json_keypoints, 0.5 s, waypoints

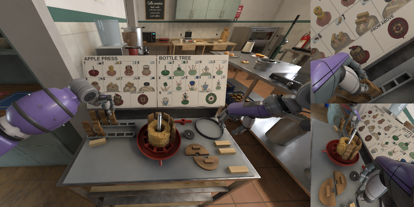R 325 -344 198, 0 0 -100, 82 58 0, 22, tips 15 28 124, 24 65 125, 6 65 125, -10 40 66. L 600 134 131, -1 -1 -100, -99 15 1, 7, tips 15 -34 125, 24 -56 126, 7 -57 126, -10 -40 66. Base. Head -12 38. Camera 137 -18 517, 77 -16 -61, -21 -98 0
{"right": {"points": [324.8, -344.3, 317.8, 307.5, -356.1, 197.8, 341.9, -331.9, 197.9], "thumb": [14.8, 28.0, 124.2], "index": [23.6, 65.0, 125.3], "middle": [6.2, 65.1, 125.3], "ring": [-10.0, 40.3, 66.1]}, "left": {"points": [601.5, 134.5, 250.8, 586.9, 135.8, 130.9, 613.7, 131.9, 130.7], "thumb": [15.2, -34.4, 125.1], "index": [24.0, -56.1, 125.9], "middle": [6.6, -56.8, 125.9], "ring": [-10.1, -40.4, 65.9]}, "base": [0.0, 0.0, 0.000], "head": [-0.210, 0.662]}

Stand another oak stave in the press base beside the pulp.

{"right": {"points": [325.2, -344.2, 317.8, 307.7, -356.1, 197.8, 341.9, -331.8, 197.8], "thumb": [14.5, 27.7, 124.3], "index": [23.6, 64.9, 125.3], "middle": [6.2, 64.4, 125.2], "ring": [-10.0, 40.3, 65.4]}, "left": {"points": [601.6, 134.5, 279.0, 590.3, 135.4, 159.1, 610.1, 132.5, 158.9], "thumb": [17.2, -55.3, 116.7], "index": [21.8, -46.7, 121.4], "middle": [5.5, -48.1, 121.3], "ring": [-10.1, -40.4, 60.4]}, "base": [-0.4, -0.4, 0.000], "head": [-0.197, 0.674]}
